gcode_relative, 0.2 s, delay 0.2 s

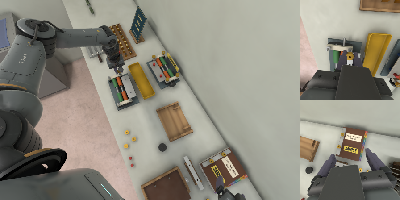R 331 -300 202, 57 0 -82, 0 -100 0, 94. L 455 529 100, 0 0 -100, 87 -50 1, 22. Base. Head 42 69. Camera 202 37 902, 27 24 -93, 66 -75 0

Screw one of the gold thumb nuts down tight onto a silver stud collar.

T2 G91 G1 X0.3 Y-0.1 Z-8.5 A0.0 B0.0 C0.0 S0.1
